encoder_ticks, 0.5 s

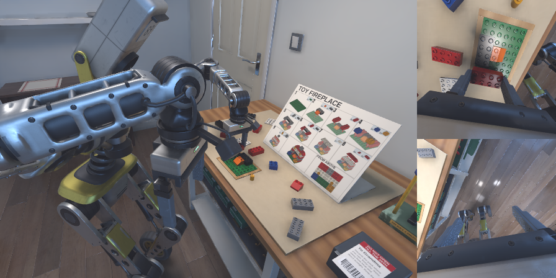R joints 135 49 -112 101 121 -98 49, 402 -233 284, 0 0 -100, 0 -100 0, 110. L joints 100 67 -106 118 -90 82 8, 381 282 67, 0 0 -100, -67 -74 0, 63. Torso joints 343. Base. Camera 545 -502 588, -29 80 -52, 94 35 1
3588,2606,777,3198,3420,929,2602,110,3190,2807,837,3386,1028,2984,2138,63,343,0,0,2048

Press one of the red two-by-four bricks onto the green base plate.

3588,2606,777,3199,3420,929,2602,110,3152,2797,822,3379,994,2946,2145,50,343,0,0,2048
